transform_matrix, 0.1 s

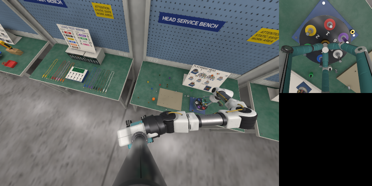R 103 -809 134, 0 2 -100, 29 96 2, 11, tips 0 -13 199, 10 6 199, -10 5 199. Base. Camera 26 -29 1179, 35 -9 -93, -26 -96 -1
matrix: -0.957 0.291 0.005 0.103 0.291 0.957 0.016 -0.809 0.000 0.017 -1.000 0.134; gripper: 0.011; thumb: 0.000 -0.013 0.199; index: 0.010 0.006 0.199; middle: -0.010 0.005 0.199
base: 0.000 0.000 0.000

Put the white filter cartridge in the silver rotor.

matrix: -0.957 0.291 0.005 0.104 0.291 0.957 0.016 -0.808 0.000 0.017 -1.000 0.128; gripper: 0.000; thumb: 0.000 -0.005 0.197; index: 0.000 0.000 0.195; middle: 0.000 -0.001 0.195
